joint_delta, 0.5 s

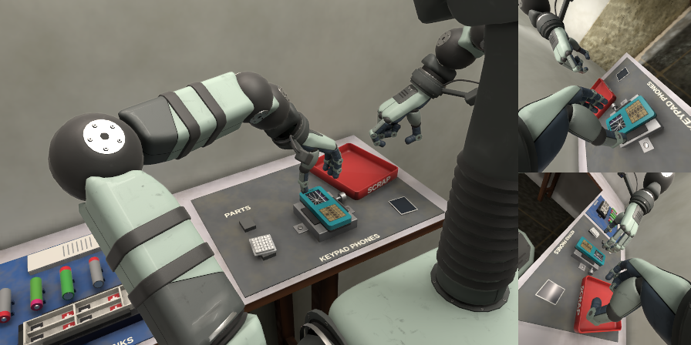R joints 150 62 54 110 57 -45 -98, 420 -230 121, 1 1 -100, 31 95 1, 24, tips 13 14 91, 13 65 91, 5 36 62, -8 34 56. L joints 133 20 71 104 35 -28 -64, 419 -61 106, 0 0 -100, -19 98 1, 59, tips 13 -4 105, 18 -75 105, 3 -75 105, -10 -76 102. Torso joints 528. Base. Camera -126 277 569, 76 -31 -57, -43 -90 -8

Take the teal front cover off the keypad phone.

R475465469433533391278499t500500500i500500500m500500500r501500500 L432466474477451494391501t500501500i500499500m500500500r500500500
